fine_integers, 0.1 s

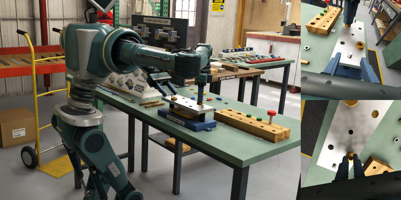R 348 -359 111, 0 -1 -100, 77 64 0, 13. L 318 -185 103, -1 -88 -48, -100 1 0, 50. Base. Camera -657 -1355 506, 57 77 -28, 81 -59 3
34773,-35938,11093,13239,28417,-44,1286,31809,-18463,10254,15623,-15719,9213,4972,0,0,0

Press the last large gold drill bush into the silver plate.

34997,-36171,11894,13258,28487,-70,1287,32074,-18514,9373,15831,-15888,9056,4972,19,13,2
